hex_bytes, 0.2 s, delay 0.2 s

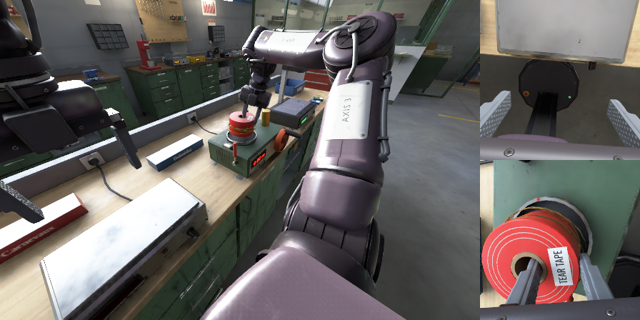R 41 295 633, -19 98 7, 91 20 -36, 42. L -212 169 156, 0 100 0, 61 0 79, 110. Camera 517, 0 63 77, 100 0 0

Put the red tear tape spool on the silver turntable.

80680485D79A81B7FAC227FC8017FF800800800000
